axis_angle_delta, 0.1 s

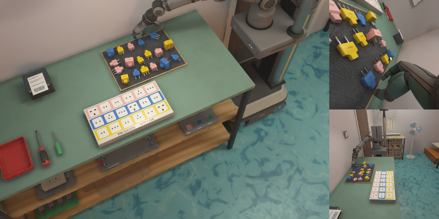R 690 -204 51, 0 -28 -96, 100 2 0, 16, tips 13 19 104, 13 60 105, 5 37 62. Base. Camera 1089 1043 1415, -20 -48 -85, -90 43 -3

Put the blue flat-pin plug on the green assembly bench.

position: 0.1 0.1 -2.3; rotation: 0.01 -0.33 -0.95 0.2; gripper: 1.6; thumb: 0.0 0.0 0.0; index: 0.0 0.0 0.0; middle: 0.0 0.0 0.1
base: 0.0 0.0 0.0
